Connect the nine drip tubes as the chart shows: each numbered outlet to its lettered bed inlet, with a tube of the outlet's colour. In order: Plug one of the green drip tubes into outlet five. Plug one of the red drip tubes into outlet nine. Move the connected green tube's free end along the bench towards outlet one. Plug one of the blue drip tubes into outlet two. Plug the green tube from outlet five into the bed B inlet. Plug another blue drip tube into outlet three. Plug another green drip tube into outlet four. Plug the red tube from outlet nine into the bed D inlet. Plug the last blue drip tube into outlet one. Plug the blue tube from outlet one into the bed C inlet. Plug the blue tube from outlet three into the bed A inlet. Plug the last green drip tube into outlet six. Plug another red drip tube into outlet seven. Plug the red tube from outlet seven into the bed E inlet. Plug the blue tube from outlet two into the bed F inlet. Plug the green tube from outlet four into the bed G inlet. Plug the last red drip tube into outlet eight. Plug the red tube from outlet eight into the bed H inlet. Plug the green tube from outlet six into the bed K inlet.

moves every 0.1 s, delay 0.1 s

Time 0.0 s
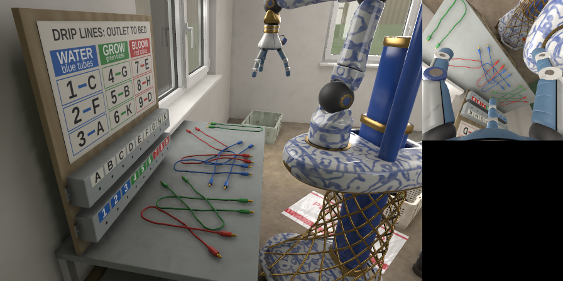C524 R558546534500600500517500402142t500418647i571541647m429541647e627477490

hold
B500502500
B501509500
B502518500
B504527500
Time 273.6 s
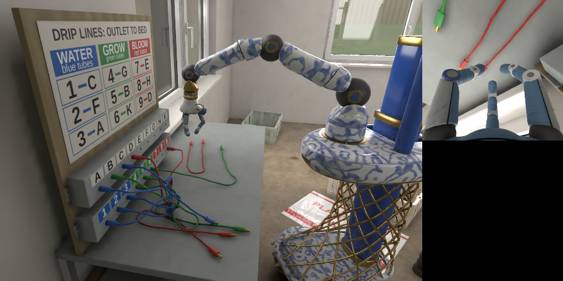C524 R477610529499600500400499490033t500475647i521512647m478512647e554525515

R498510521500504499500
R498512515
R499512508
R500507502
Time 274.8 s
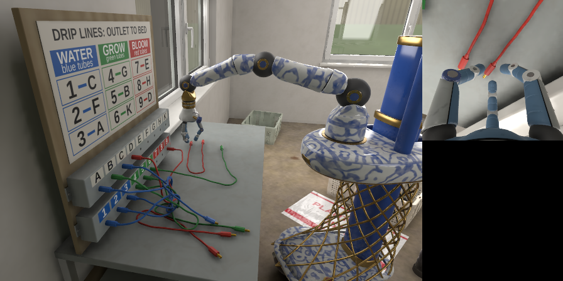C524 R475624538500600500400500496033t500475647i521512647m478512647e550539518

R499514500500499501500
R500508500
Rm500501500
R501503500500500499500
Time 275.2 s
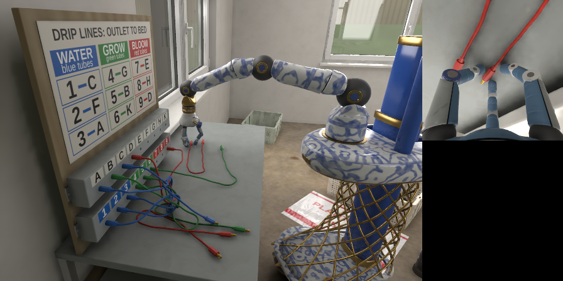C524 R475627538499600500400499495032t500476647i521512647m479512647e550540518

Rt500505500i496497500m505498500
Rm504498500
Rt500505500i496497500m504498500
Rt500505500i495497500m504498500
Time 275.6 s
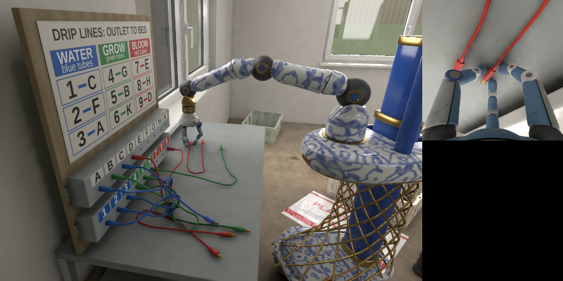C524 R475627538500600500400500495025t500480647i518510647m482510646e550540518

R500503500t500505500m504498500
Rt500505500i496497500m504498500
Rt500505500i495497500m504497500
Rt500500499i498499500m500499500
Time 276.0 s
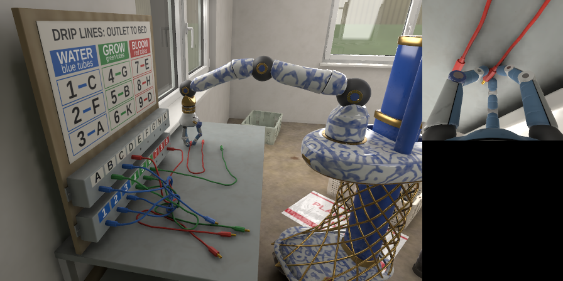C524 R475627538500600500400500495017t500483647i514508647m485509647e550541518

Rt500509496i490494495m509494495
R500504500t500516491i481489487m519489488
Rt500523488i474485481m526485482
Rm521486484
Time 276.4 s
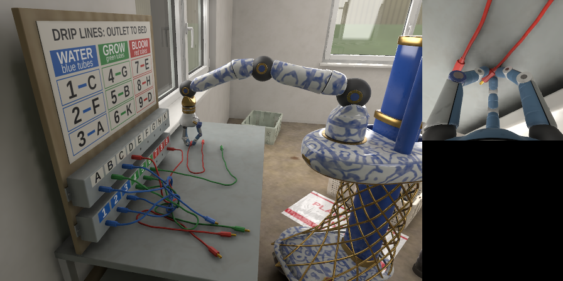C524 R475627538500600500400500495008t500485646i509508645m495507643e550541518

Ri479485484m516487487
hold
R499500500
R499497500
R499492500
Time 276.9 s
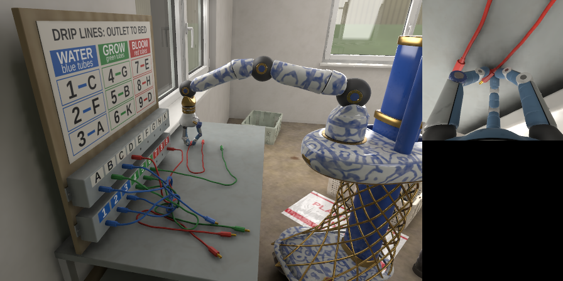C524 R475627538501600500400501495007t500485646i508508645m496507643e550541518

R500487500t500516492i485489490m509490493
R500487500t500515492i486489490
R500490500
R500493500
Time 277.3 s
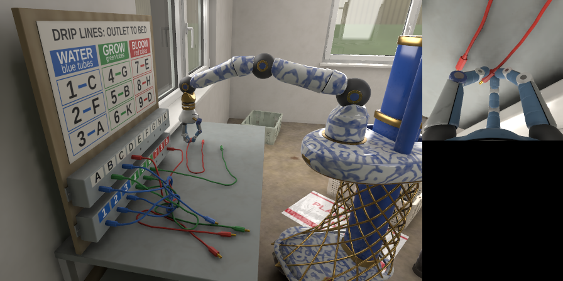C524 R475622538500600500400500495008t500485646i508508645m495507643e551538518

hold
hold
hold
R502494499
R503487498
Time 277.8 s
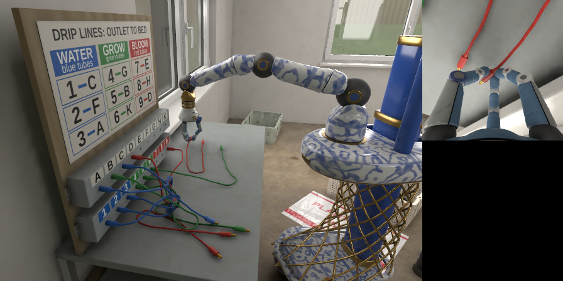C524 R475622538500600500400500495008t500485646i508508645m495507643e551536518

R507484494500498500500
R510483491500496500500
R513481488500493501500
R515480486500491501500
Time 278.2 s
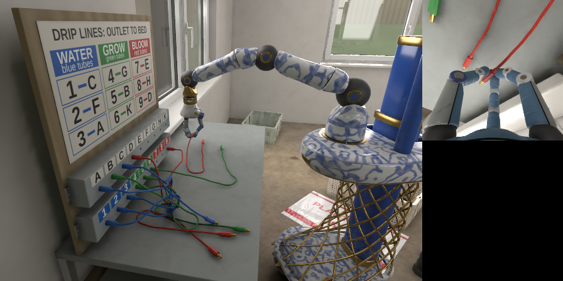C524 R478615535500600500400500491008t500485646i508508645m495507643e555525517

R515480482500488501500t500517492i485488489m510490492
R514481477500485501500t500519490i482486487m512488490
R513483471501482502500t500517492i485488489m510490492
R511485467501479502500t500516492i486488490m509490493e514476492
